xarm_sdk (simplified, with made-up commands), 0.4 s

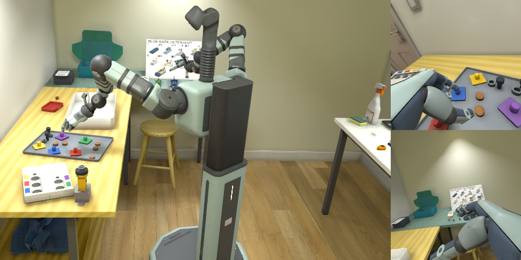R 522 -208 312, 80 42 -42, 53 -82 20, 81, tips 13 -10 103, 18 89 104, 3 90 105, -11 90 102. L 500 440 105, 54 10 -84, 18 -98 0, 28, tips 13 -11 105, 13 -67 105, 5 -36 62, -8 -34 56. Base. Camera -1135 1197 911, 65 -63 -41, -67 -74 7
right.set_servo_cartesian([522.0, -207.6, 311.6, 154.3, -62.4, 56.2])
right.set_gripper_position(850)
right.move_thumb(12.5, -10.3, 103.3)
right.move_index(17.8, 89.0, 104.3)
right.move_middle(3.3, 89.6, 105.3)
right.move_ring(-10.6, 89.9, 102.2)
left.set_servo_cartesian([499.9, 440.1, 104.9, 179.9, -33.2, 10.7])
left.set_gripper_position(295)
left.move_thumb(12.5, -11.3, 104.5)
left.move_index(12.5, -67.2, 105.4)
left.move_middle(5.1, -36.5, 62.4)
left.move_ring(-8.4, -33.9, 55.5)
base.move(0.0, 0.0, 0.0)

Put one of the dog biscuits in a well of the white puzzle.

right.set_servo_cartesian([521.3, -207.0, 311.9, 154.1, -62.4, 56.4])
left.set_servo_cartesian([509.1, 446.3, 57.5, 180.1, -32.5, 11.3])
left.set_gripper_position(296)
left.move_thumb(12.7, -11.6, 104.6)
left.move_index(12.5, -67.4, 105.4)
left.move_middle(5.4, -36.9, 62.1)
left.move_ring(-8.1, -34.0, 55.7)
base.move(-0.1, 0.1, 0.0)
